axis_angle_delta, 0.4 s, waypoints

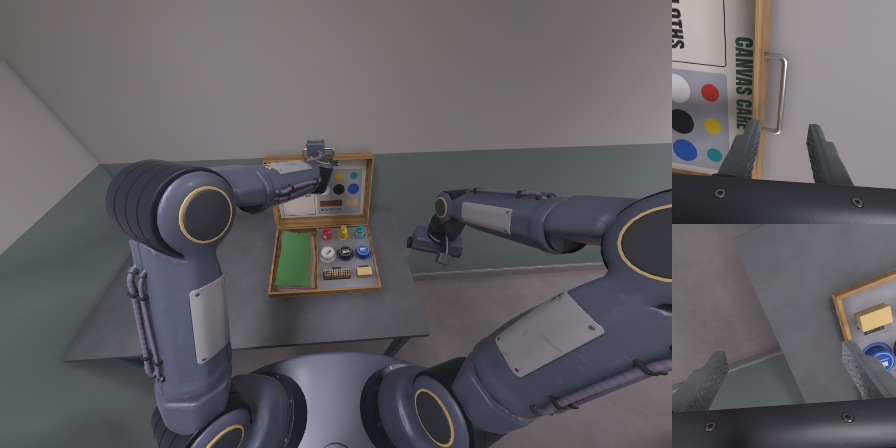R 381 -277 225, 1 0 -100, 27 96 1, 102. L 686 23 389, 94 1 -34, 34 0 94, 41. Base. Head -3 49. Camera 51 -5 780, 66 -3 -75, -5 -100 0

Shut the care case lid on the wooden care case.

right position: -1.5 -2.6 1.6; rotation: -0.02 0.02 1.00 12.6; gripper: 10.8
left position: 0.0 0.0 0.0
head: 0.1 0.0
